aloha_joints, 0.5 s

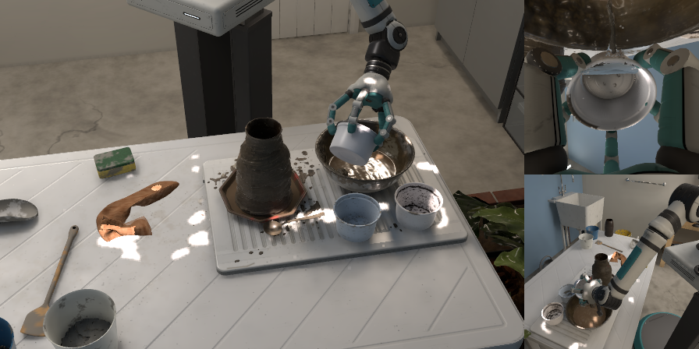R joints -97 58 86 -72 61 106, 194 631 175, 81 17 -55, 35 62 70, 91, tips 0 -51 146, 51 -16 146, 32 44 146, -32 44 146, -51 -17 146. Torso joints 717. Camera 1215 1132 1051, -60 -45 -66, -59 81 -2
[-1.690, 1.005, 1.507, -1.263, 1.056, 1.842, 0.58, 0.000, -0.051, 0.146, 0.051, -0.016, 0.146, 0.032, 0.044, 0.146, -0.032, 0.044, 0.146, -0.051, -0.017, 0.146, 0.717]

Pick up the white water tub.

[-1.720, 1.058, 1.476, -1.320, 1.146, 1.893, 0.48, 0.000, -0.041, 0.144, 0.037, -0.012, 0.144, 0.024, 0.032, 0.144, -0.023, 0.033, 0.144, -0.037, -0.012, 0.144, 0.717]
